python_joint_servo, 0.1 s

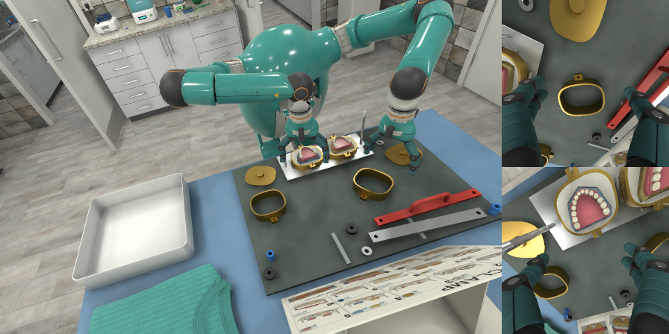R joints 134 68 -94 116 110 -80 10, 440 -135 105, 2 0 -100, 47 88 1, 111, tips 0 -64 145, 12 64 147, -12 64 147. L joints 136 47 -104 81 -62 78 73, 558 73 96, 0 0 -100, 96 29 0, 116, tips 0 67 145, 12 -66 146, -12 -66 147. Torso joints 400. Base. Camera 988 -393 686, -71 12 -70, 33 93 -18
right.servo_j([2.336, 1.189, -1.640, 2.030, 1.928, -1.388, 0.183])
right.gripper.move(0.111)
right.move_thumb(0.000, -0.064, 0.145)
right.move_index(0.012, 0.064, 0.147)
right.move_middle(-0.012, 0.064, 0.147)
left.servo_j([2.370, 0.816, -1.812, 1.416, -1.079, 1.355, 1.266])
left.gripper.move(0.116)
left.move_thumb(0.000, 0.067, 0.145)
left.move_index(0.012, -0.066, 0.146)
left.move_middle(-0.012, -0.066, 0.147)
torso.move(0.400)
base.move(0.000, 0.000, 0.000)

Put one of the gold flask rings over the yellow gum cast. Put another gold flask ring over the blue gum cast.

right.servo_j([2.342, 1.210, -1.695, 1.955, 1.925, -1.381, 0.493])
right.gripper.move(0.117)
right.move_thumb(0.000, -0.068, 0.145)
right.move_index(0.012, 0.066, 0.146)
right.move_middle(-0.012, 0.066, 0.147)
left.servo_j([2.328, 0.686, -1.759, 1.292, -1.106, 1.370, 1.005])
torso.move(0.399)
